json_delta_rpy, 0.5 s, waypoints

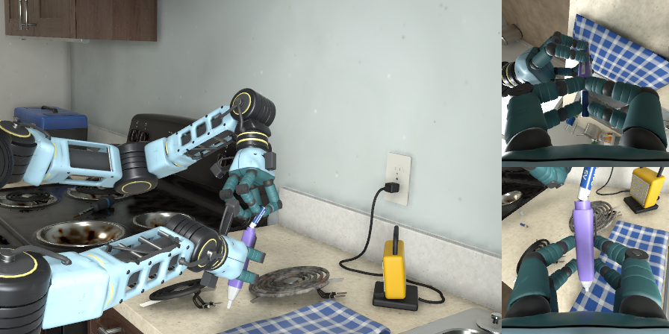R 519 227 134, 21 88 -43, 95 -28 -11, 16, tips 19 -17 130, 19 16 130, -19 17 131, -19 -16 131. L 529 260 201, 10 -52 -85, 47 78 -42, 0, tips 19 6 108, 19 -7 108, -19 -11 108, -19 11 109. Camera 688 -821 514, -15 97 -19, 99 16 4

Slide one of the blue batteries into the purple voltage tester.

{"right": {"position": {"x": 0.0, "y": 0.0, "z": 0.1}, "grip": 0.01, "thumb": {"thumb_x": 0.0, "thumb_y": 26.3, "thumb_z": -12.3}, "index": {"index_x": 0.0, "index_y": -41.6, "index_z": -30.8}, "middle": {"middle_x": 1.0, "middle_y": -42.8, "middle_z": -31.9}, "ring": {"ring_x": 0.0, "ring_y": 41.0, "ring_z": -30.0}}, "left": {"position": {"x": -2.0, "y": -1.8, "z": -6.8}, "rotation": {"roll": -4.9, "pitch": -8.0, "yaw": 4.8}, "thumb": {"thumb_x": 0.0, "thumb_y": -0.3, "thumb_z": -0.3}, "index": {"index_x": 0.0, "index_y": 0.6, "index_z": -0.5}, "middle": {"middle_x": 0.0, "middle_y": 1.9, "middle_z": -0.6}, "ring": {"ring_x": 0.0, "ring_y": -1.7, "ring_z": -1.0}}}
